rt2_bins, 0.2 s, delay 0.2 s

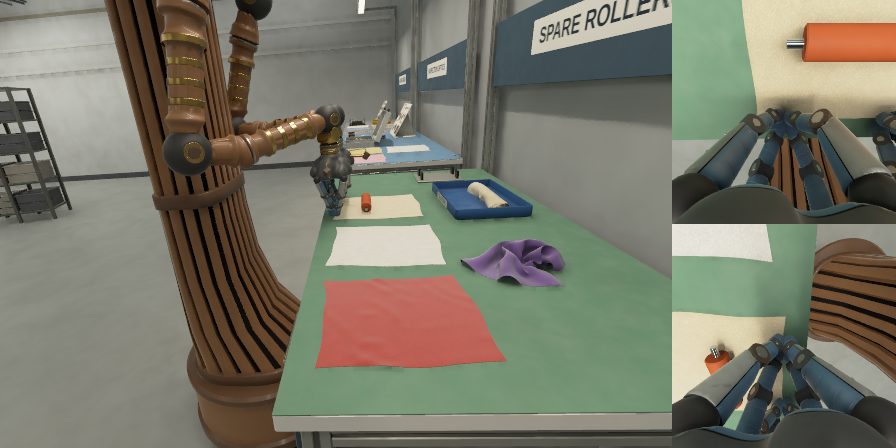R 332 -58 843, 0 0 -100, -70 72 0, 3, tips 0 -11 184, 9 1 183, -1 12 184, -10 0 184. L 336 101 842, -1 0 -100, 70 -71 0, 0, tips 0 13 179, 13 1 183, 0 -7 182, -13 1 183. Base. Camera 433 -1133 1186, -9 93 -34, 100 7 -7

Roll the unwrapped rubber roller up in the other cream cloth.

0 128 128 129 128 128 128 255 128 112 132 144 128 132 128 144 132 112 128 131 128 129 129 128 127 127 243 128 138 129 144 128 131 128 114 131 113 128 129 128 128 128
